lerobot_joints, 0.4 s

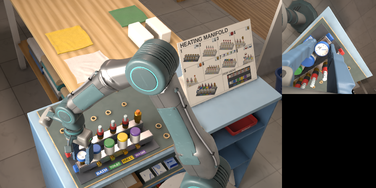R joints -34 24 119 0 37 89, 412 255 91, -1 0 -100, 82 57 -1, 38. Torso joints 214. Base. Camera -330 502 1172, 59 -40 -70, -52 -85 5
{"j1.pos": -33.7, "j2.pos": 23.8, "j3.pos": 119.1, "j4.pos": 0.1, "j5.pos": 37.4, "j6.pos": 89.2, "grip.pos": 42, "t1.pos": 213.5, "forward.pos": 0.0, "left.pos": 0.0, "turn_left.pos": 0.0}

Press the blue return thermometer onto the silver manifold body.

{"j1.pos": -32.0, "j2.pos": 25.5, "j3.pos": 118.0, "j4.pos": 5.4, "j5.pos": 38.6, "j6.pos": 83.3, "grip.pos": 36, "t1.pos": 213.5, "forward.pos": 0.2, "left.pos": 0.2, "turn_left.pos": 0.0}
